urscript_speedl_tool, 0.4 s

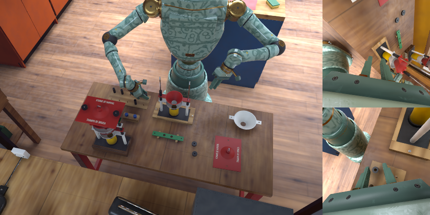R -135 1327 1012, 51 85 15, 28 0 -96, 36. L 265 1170 945, -46 84 -28, -72 -54 -44, 24. Base. Camera 1365, -2 82 57, 100 3 0

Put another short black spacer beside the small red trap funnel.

speedl(in_tool([0.000, 0.000, 0.000, 0.00, 0.00, 0.00]), a=5) # right
rq_move(216) # right
speedl(in_tool([0.000, 0.000, 0.000, 0.00, 0.00, 0.00]), a=5) # left
rq_move(200) # left
set_base([0.000, 0.000, 0.000])
